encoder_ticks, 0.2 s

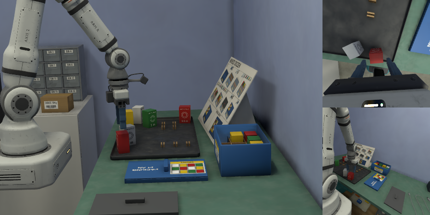R joints -24 7 139 0 34 8, 359 133 107, 0 0 -100, 27 -96 0, 60. Torso joints 472. Base. Camera 572 -1500 520, -4 98 -22, 100 4 -4
1776,2130,3625,2050,2435,2139,60,472,0,0,2048

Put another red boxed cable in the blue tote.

1777,2158,3634,2050,2399,2138,60,472,0,0,2048
